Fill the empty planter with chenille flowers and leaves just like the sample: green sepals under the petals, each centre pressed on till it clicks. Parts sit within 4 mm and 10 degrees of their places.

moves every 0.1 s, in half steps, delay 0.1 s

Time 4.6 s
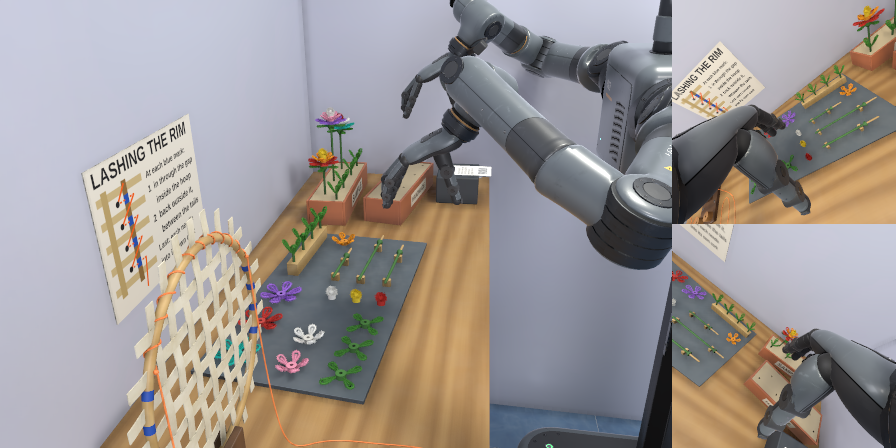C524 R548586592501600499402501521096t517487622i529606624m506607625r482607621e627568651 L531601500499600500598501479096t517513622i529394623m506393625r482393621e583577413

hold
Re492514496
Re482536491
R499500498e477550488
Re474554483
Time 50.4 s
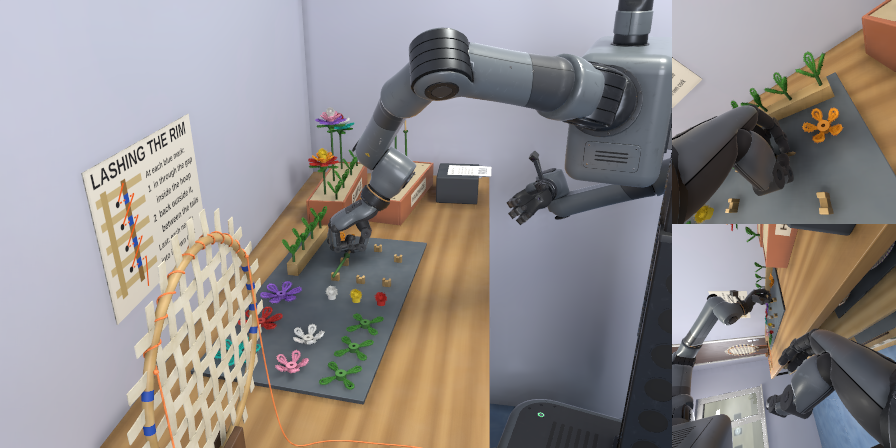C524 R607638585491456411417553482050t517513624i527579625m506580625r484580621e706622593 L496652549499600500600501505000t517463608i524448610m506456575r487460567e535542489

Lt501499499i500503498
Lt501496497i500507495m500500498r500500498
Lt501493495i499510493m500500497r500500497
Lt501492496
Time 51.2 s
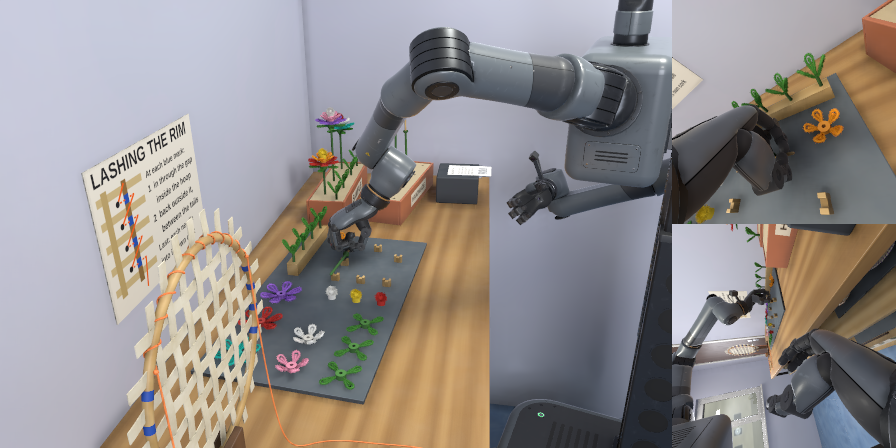C524 R606638585491456411417553482050t517513624i527579625m506580625r484580621e706622593 L496651549499600500600501505000t517462607i524450609m506456569r487460561e536542488

L501464502506494498500m500500497
L502458506511486496500t502494497i499507495m500500497r500499497
L503456510520476496500m500500497
L506448519527466498500m500500497r500499498
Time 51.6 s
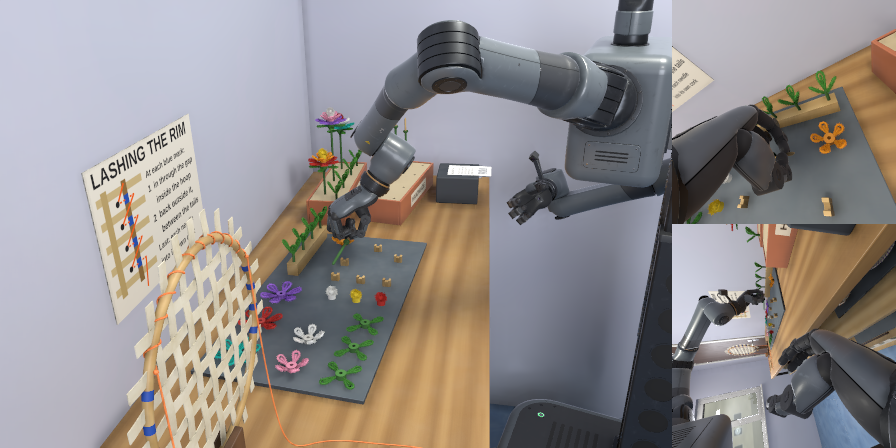C524 R607638585491456411417553482050t517513624i527579625m506580625r484580621e706622593 L496643551501600506599498513000t517462607i524450609m506456566r487459559e538539485

L509434529531460498500m500499498r500499498
L515426539534458500500
L520420548535458503500e511476501
L523418558533458506500
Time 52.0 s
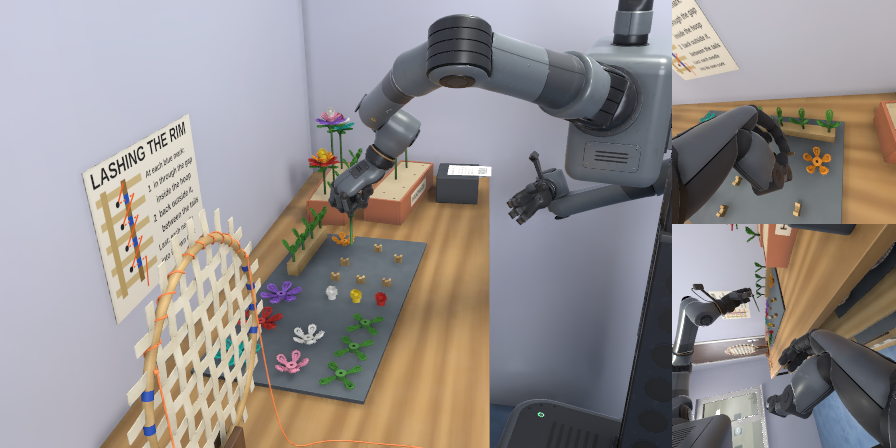C524 R607638585491456411417553482050t517513624i527579625m506580625r484580621e706622593 L499626560493594533589491544000t517462607i524450609m506455564r487458556e541535480

L527416569532460509500
L530420574532460509500
L532424580533460512500
L534430586533462517500
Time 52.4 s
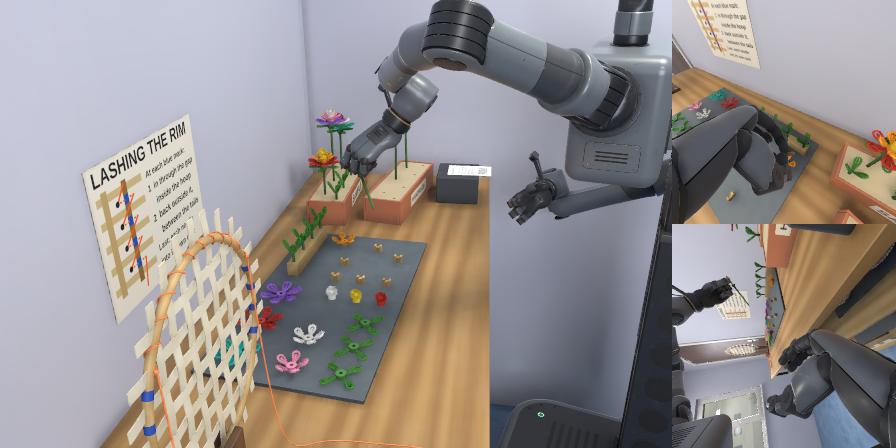C524 R607638585491456411417553482050t517513624i527579625m506580625r484580621e706622593 L505608576473582551573483566000t517462607i524450609m506455564r487458556e540530489

L538434591531464519500e495472594
L540446592532466521500e499476608
L541458594534468527500
L538476591535472531500
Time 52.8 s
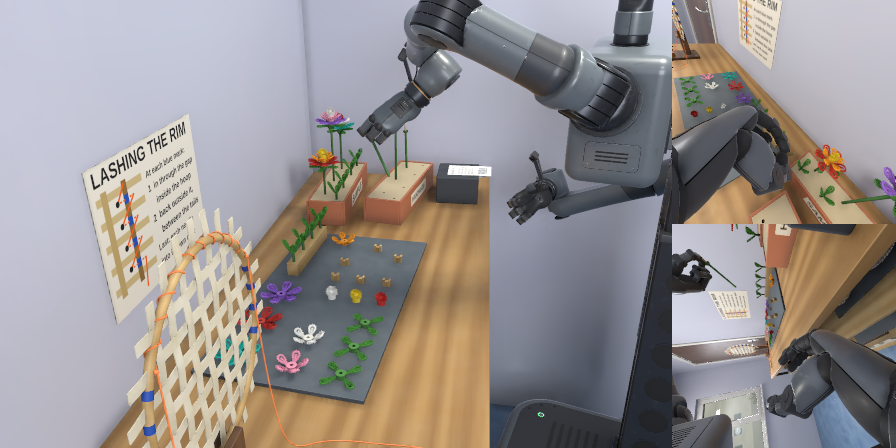C524 R607638585491456411417553482050t517513624i527579625m506580625r484580621e706622593 L512595597446561558557476578000t517462607i524450609m506455564r487458556e539525512

L535496583536476534500
L532522567539482536500
L527548550540488538500
L520562529536496534500
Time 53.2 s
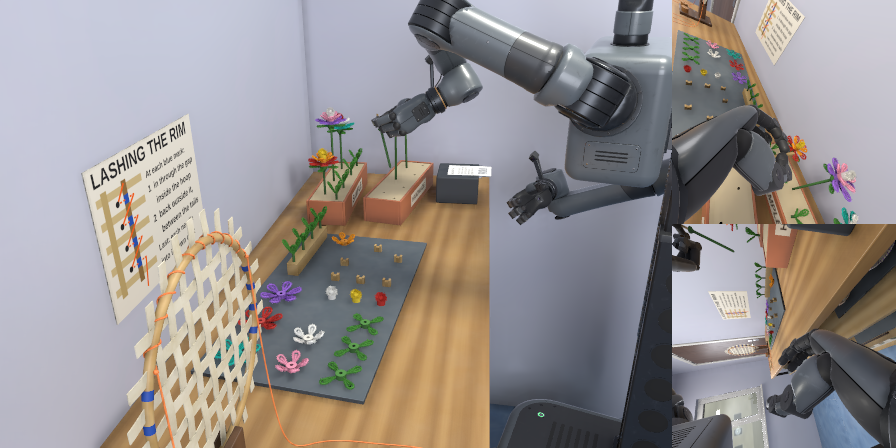C524 R607638585491456411417553482050t517513624i527579625m506580625r484580621e706622593 L518598612426526562554469578000t517462607i524450609m506455564r487458556e542533538

L512566511531500530500e515552565
L503558497524502524500e519536551
L500542494516504516500e515522535
L499522496509502508500e511510520
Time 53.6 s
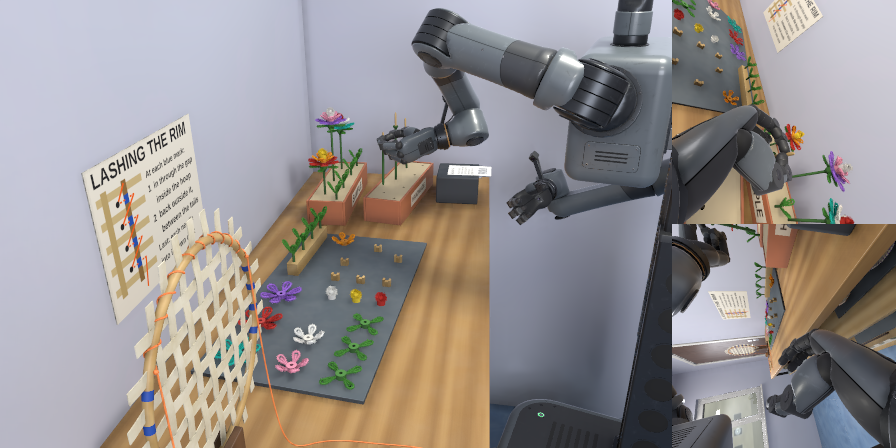C524 R607638585491456411417553482050t517513624i527579625m506580625r484580621e706622593 L520609614424500565561465571000t517462607i524450609m506455564r487458556e545541549

hold
L499502498
L499500498500500500500
hold
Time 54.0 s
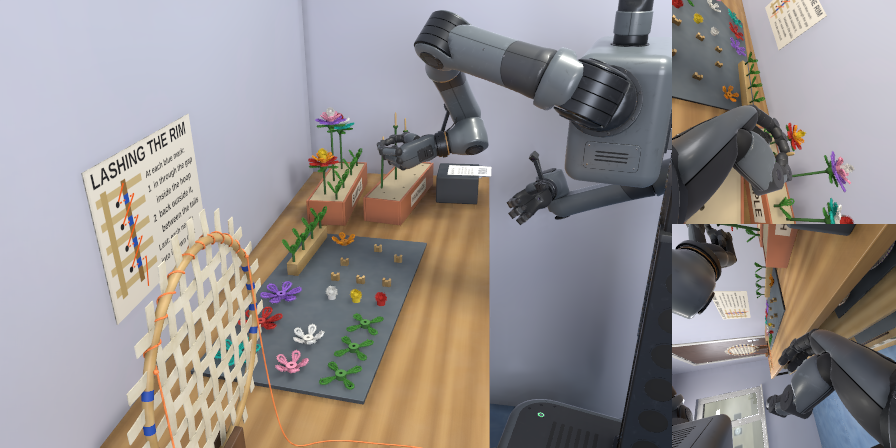C524 R607638585491456411417553482050t517513624i527579625m506580625r484580621e706622593 L519610614424498565562465570000t517462607i524450609m506455564r487458556e546542550

hold
hold
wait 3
L500508500503500495500
L500514500505500490500
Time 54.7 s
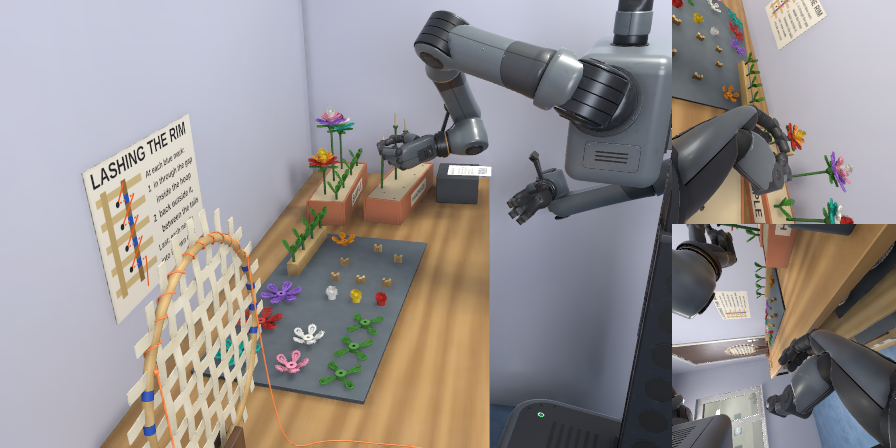C524 R607638585491456411417553482050t517513624i527579625m506580625r484580621e706622593 L519611614424499565561463570000t517462607i524450609m506455564r487458556e546542550

L499510498506500492500
hold
hold
Lt503495498r500499500
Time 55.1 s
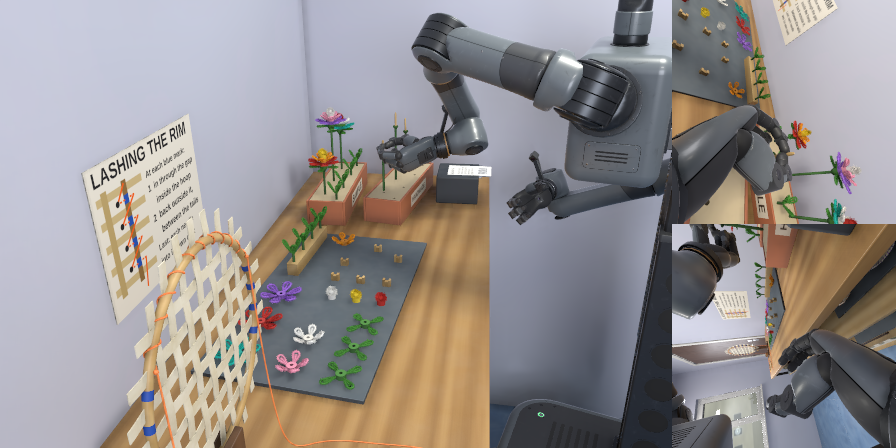C524 R607638585491456411417553482050t517513624i527579625m506580625r484580621e706622593 L519612613424500565560459569000t517462607i524450609m506455564r487458556e545543549

hold
L500502500
L500504500
L502504499t502497499i500505496
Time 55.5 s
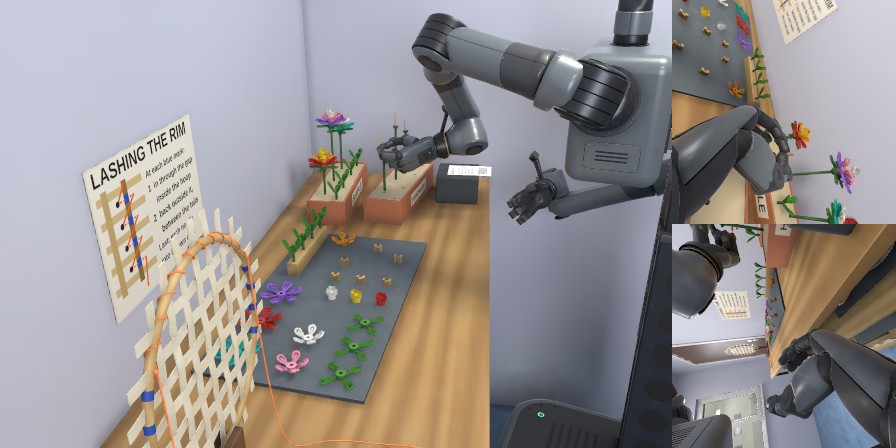C524 R607638585491456411417553482050t517513624i527579625m506580625r484580621e706622593 L519612613424500565560459569000t517463607i524450609m506455564r486457556e545543549

L502504499t502498500m500500502r500501502
L500504500
L500504500m500501503r500501503
L500504500
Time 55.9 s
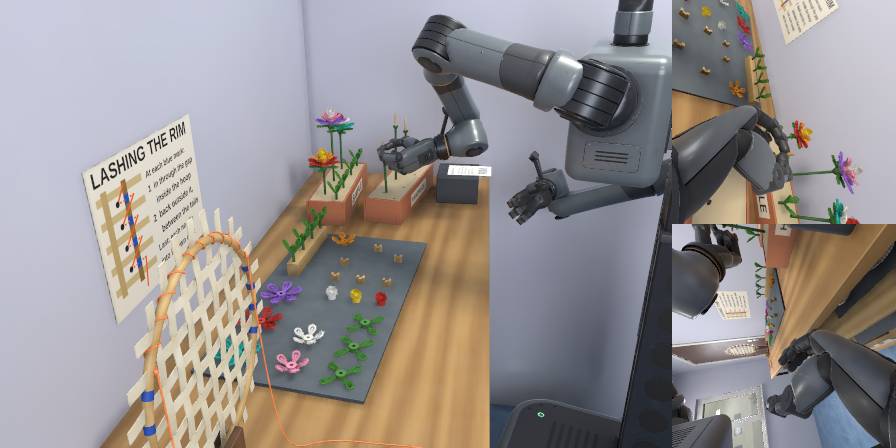C524 R607638585491456411417553482050t517513624i527579625m506580625r484580621e706622593 L519613613424500565560459569000t517463607i524450609m506455565r487458558e545543550

L500506500
L500500500
hold
L500498500
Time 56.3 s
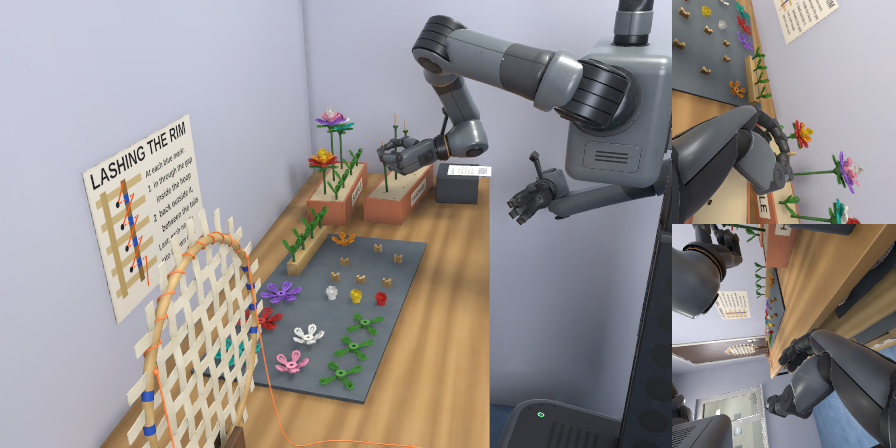C524 R607638585491456411417553482050t517513624i527579625m506580625r484580621e706622593 L520613613424500565560459569000t518463608i524449609m506456567r487458560e545544550

hold
Lm500500501r500501501
hold
hold
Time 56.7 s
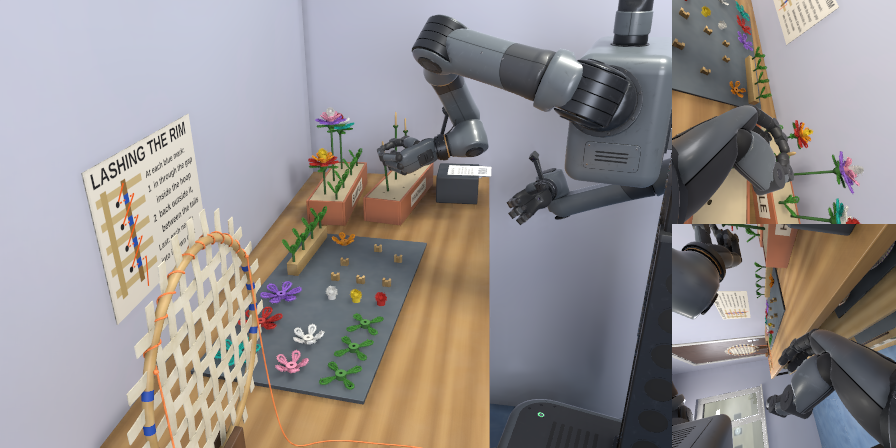C524 R607638585491456411417553482050t517513624i527579625m506580625r484580621e706622593 L520613613424500565560459569000t518463608i524450609m506456568r487459560e545543550

L500496500
L500494500499500503500
L500496500499500511500e517494520
L500498500500500519500t501496498e528496533
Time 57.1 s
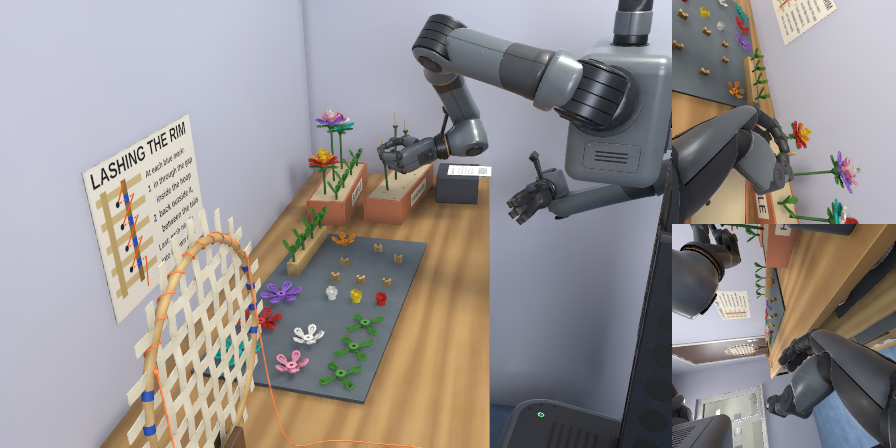C524 R606638585491456411417553482050t517513624i527579625m506580625r484580621e706622593 L519612613424498565561462569000t518464608i524450609m506456568r487459560e546543551

L500500500500500515500t501495498i500506496m500500499r500499499
hold
Lt501494497i500507495m500499498r500499498
hold
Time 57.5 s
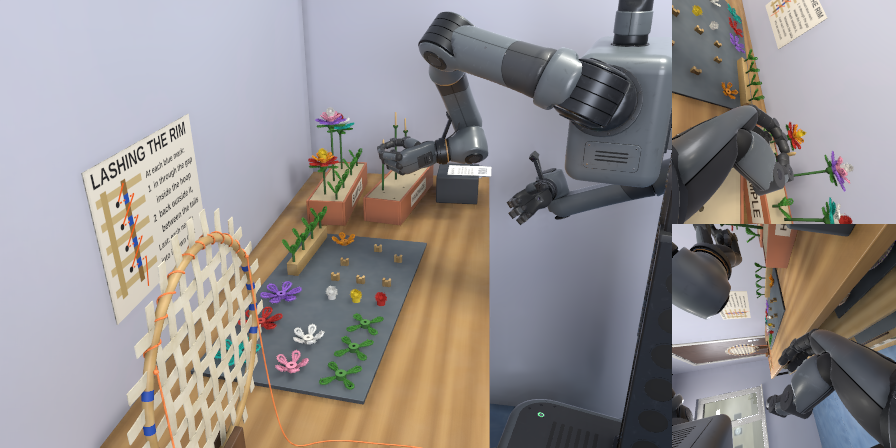C524 R607638585491456411417553482050t517513624i527579625m506580625r484580621e706622593 L520612614425493565564466569000t518463608i524450609m506456567r487458560e549543554

Lt501493497m500500497r500499498
hold
hold
L498502501
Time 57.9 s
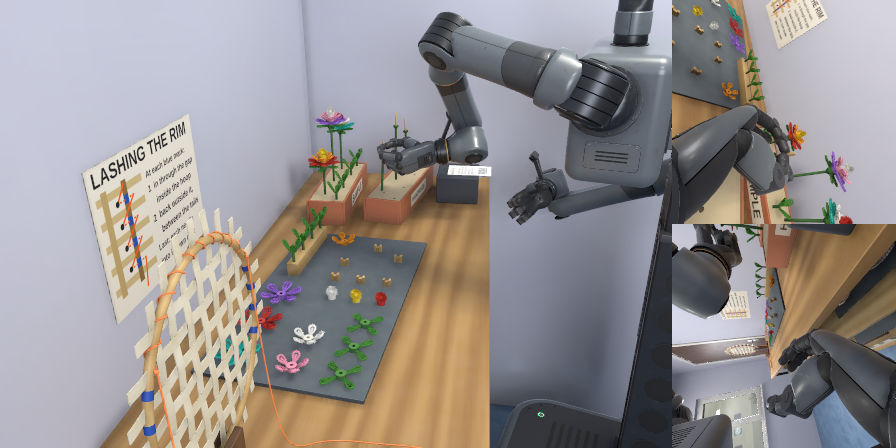C524 R607638585491456411417553482050t517513624i527579625m506580625r484580621e706622593 L520612613425493565563466569000t518463608i524450609m506456564r486457557e549543554

hold
L500504500
L502504499
L500504500
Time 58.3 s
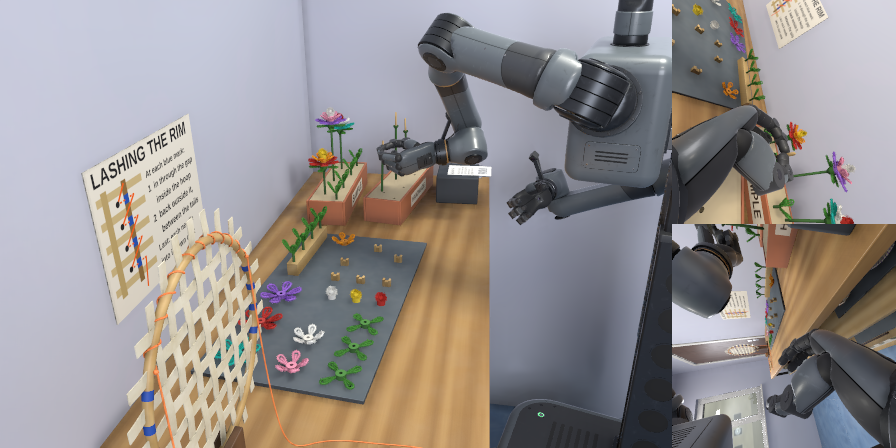C524 R607638585491456411417553482050t517513624i527579625m506580625r484580621e706622593 L519613613425493565563466569000t518463608i524450609m506456564r486457557e549543554

L500504500e506498506
L500504500e512494511
L500500500e497502497
hold
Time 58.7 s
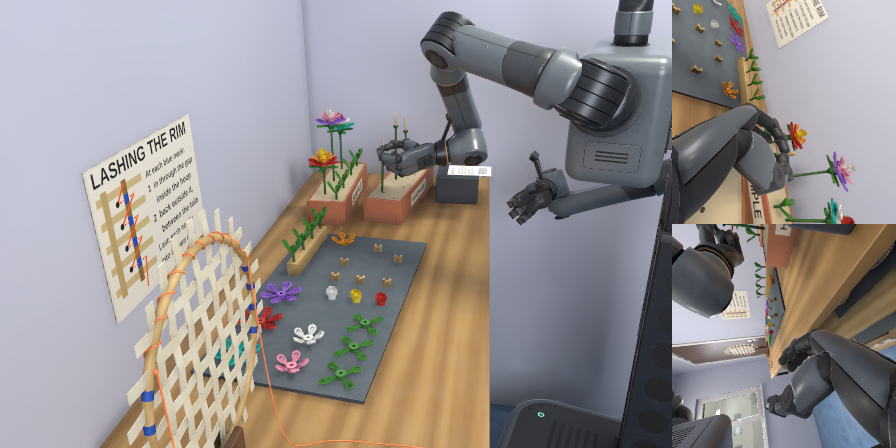C524 R607638585491456411417553482050t517513624i527579625m506580625r484580621e706622593 L519613614425492566564466569000t518463608i524450609m506456564r486457557e550543556

hold
hold
hold
hold
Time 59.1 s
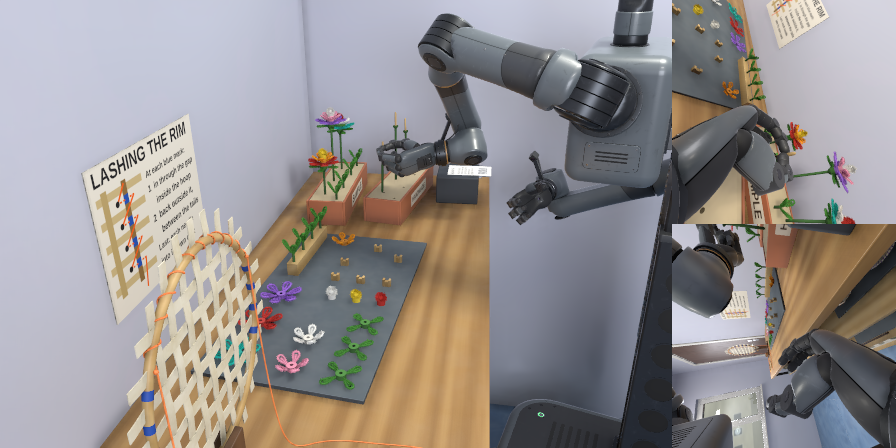C524 R607638585491456411417553482050t517513624i527579625m506580625r484580621e706622593 L519613613425493565563466569000t517463608i524450609m506456564r486457557e549544555

hold
L500498500t501497499i500505497m500500501
L502494499m500500502r500501501e508490506
L502494499503500503500e514488512
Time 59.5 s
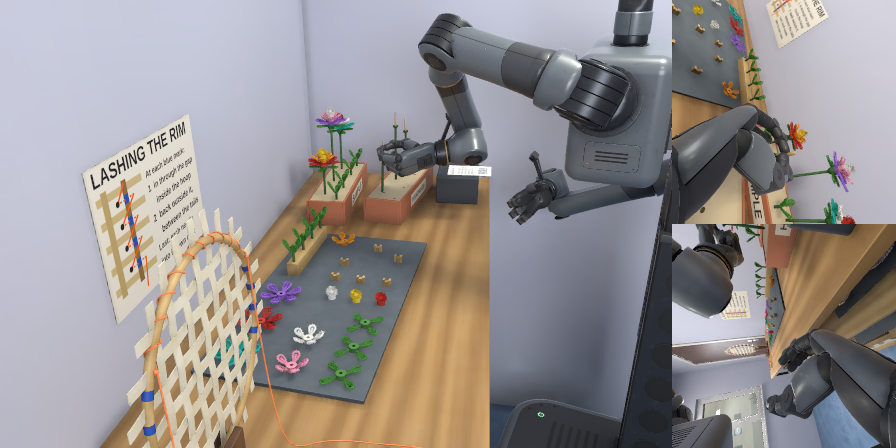C524 R607638585491456411417553482050t517513624i527579625m506580625r484580621e706622593 L519613613425493565563466569000t518463608i524450609m506456564r486457557e549544555

L502498499504500505500m500500503r500501503e515494514
Le509498510
L497498499501500502500
hold
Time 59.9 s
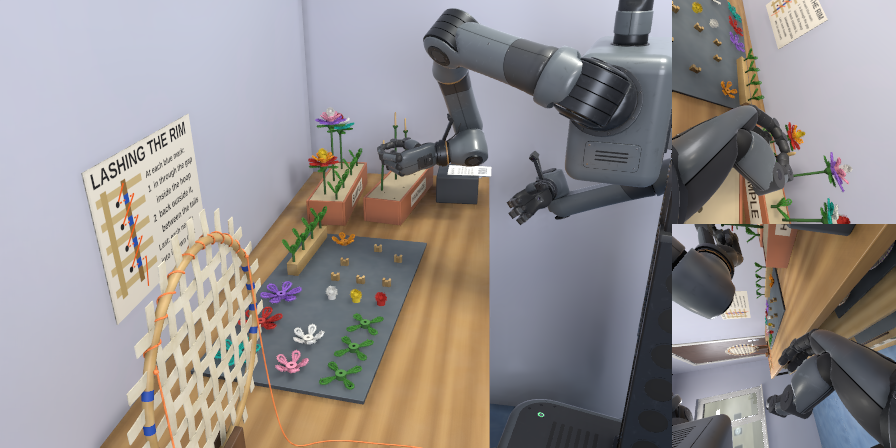C524 R607638585491456411417553482050t517513624i527579625m506580625r484580621e706622593 L519612613425490565564466569000t518463608i524450609m506456567r487458560e551542557

L500500500
hold
L500502500
L500504500
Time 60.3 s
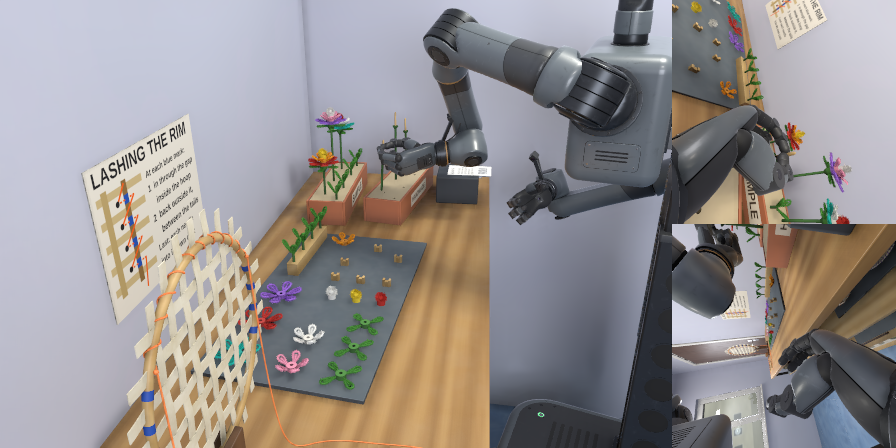C524 R607638585491456411417553482050t517513624i527579625m506580625r484580621e706622593 L519612613425489565565466569000t518463608i524449609m506456568r487458560e551542557

L500504500
L500504500
hold
L500502500
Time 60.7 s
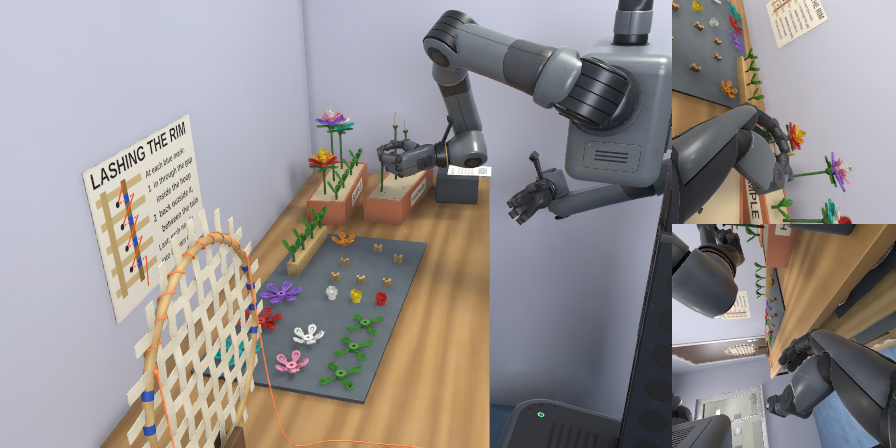C524 R607638585491456411417553482050t517513624i527579625m506580625r484580621e706622593 L519613613425489565565466569000t518463608i524449609m506456568r487458560e551543557

L500504500
L500506500
L500500500
hold
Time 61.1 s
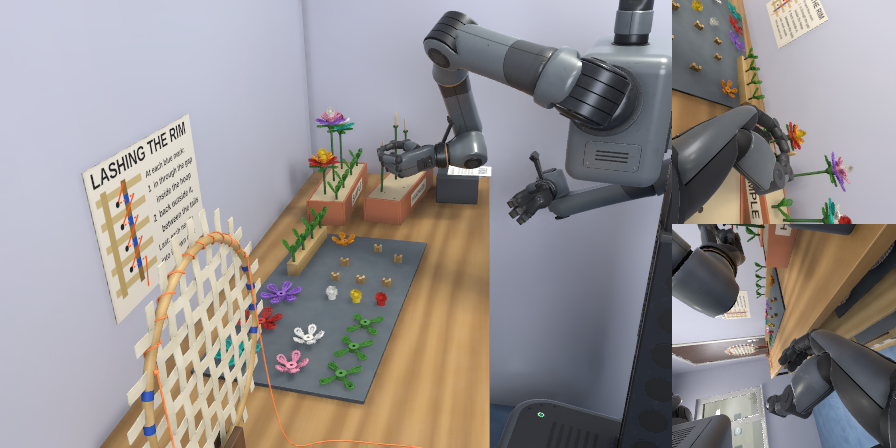C524 R607638585491456411417553482050t517513624i527579625m506580625r484580621e706622593 L519613613425489565565466569000t518463608i524450609m506456568r487458560e551543558

hold
hold
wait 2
L499496498
L499494498
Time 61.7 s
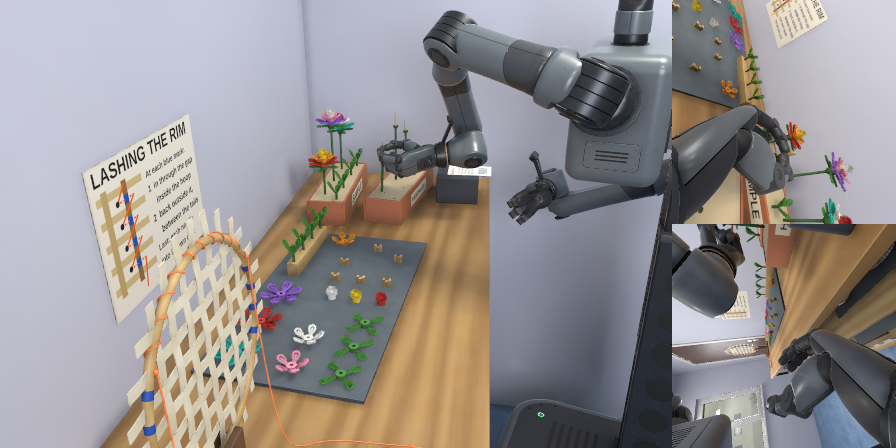C524 R607638585491456411417553482050t517513624i527579625m506580625r484580621e706622593 L519613613425490565565466569000t518463608i524450609m506456568r487458560e551543557

L501494497497500497500
L501496497496500495500
L502498499497500497500
hold
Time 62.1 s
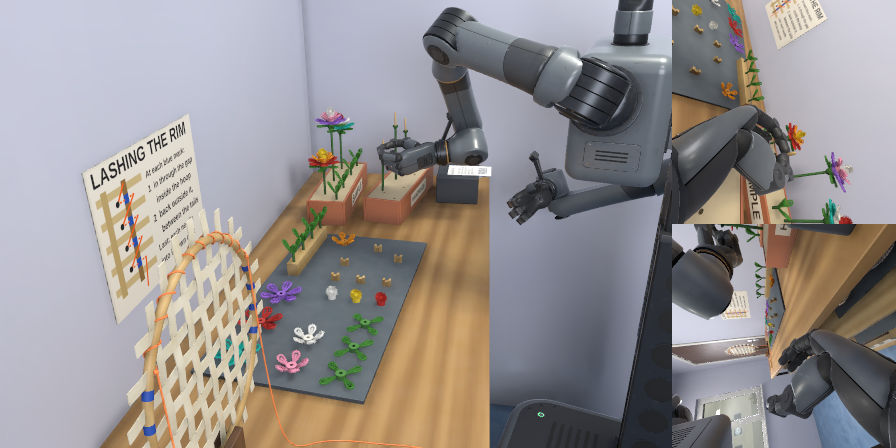C524 R607638585491456411417553482050t517513624i527579625m506580625r484580621e706622593 L519612613425492566564466569000t518463608i524450609m506456568r487458560e551541556

hold
Lt500496499m500500501
hold
L499502498
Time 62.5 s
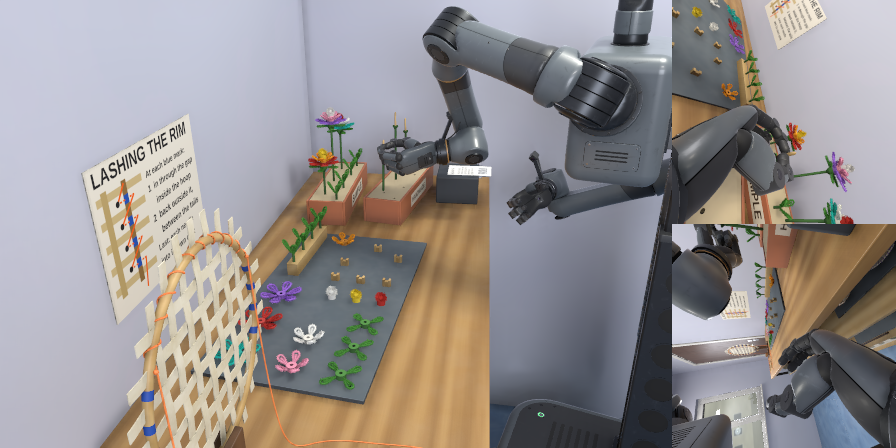C524 R607638585491456411417553482050t517513624i527579625m506580625r484580621e706622593 L520612613425493566564467569000t518463608i524450609m506456568r487458560e551541556

hold
L500504500
L500504500
L500504500
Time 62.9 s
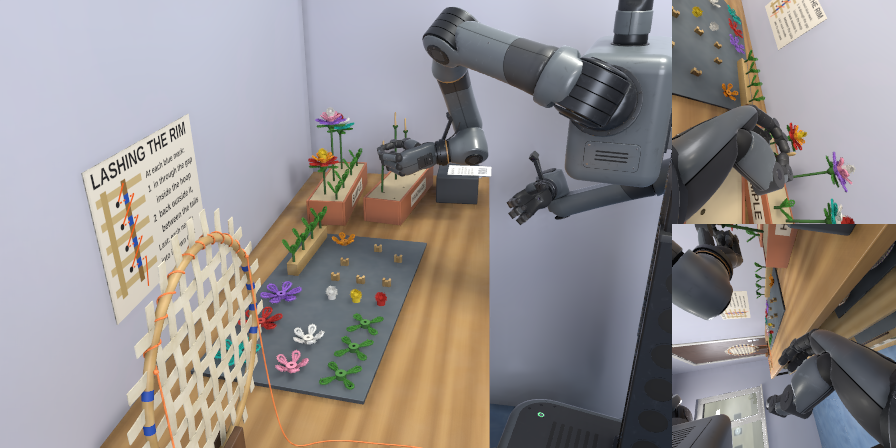C524 R607638585491456411417553482050t517513624i527579625m506580625r484580621e706622593 L520613613425493566564467569000t517463608i524450609m506456568r487458560e551541556

L500504500
L500504500
L500500500
hold
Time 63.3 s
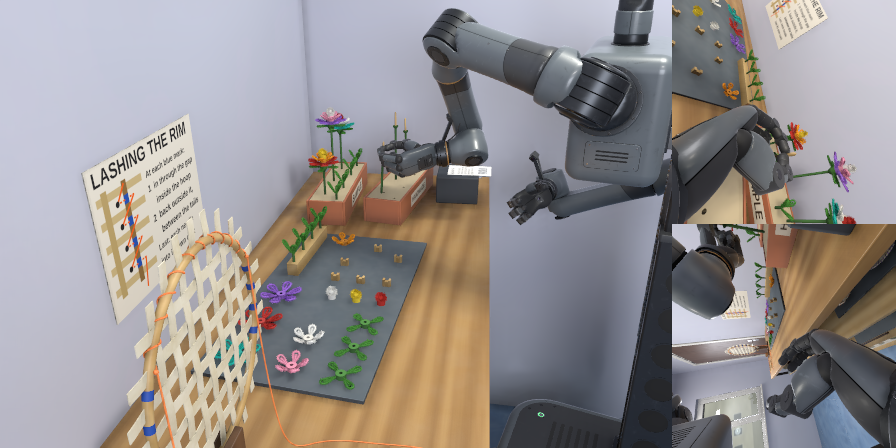C524 R607638585491456411417553482050t517513624i527579625m506580625r484580621e706622593 L520613613425493566564467569000t517463608i524450609m506456568r487458560e551542557

hold
hold
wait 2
L500496500
L500494500501500497500
